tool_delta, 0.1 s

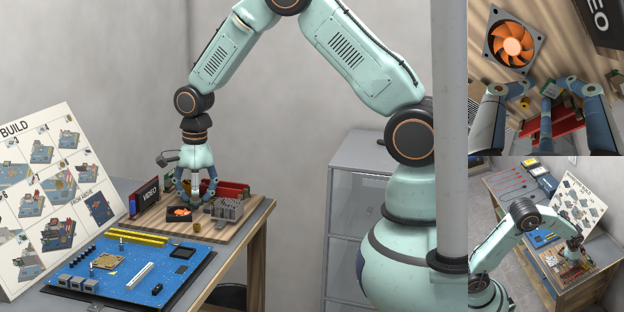R -93 578 1364, -1 100 1, -5 -1 100, 38, tips 0 -27 146, 23 14 147, -23 13 146. Base. Camera 605, 0 32 95, 100 0 0

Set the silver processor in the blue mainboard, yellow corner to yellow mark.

R500500503500500500485t500504500i496497500m503498500 B500500500
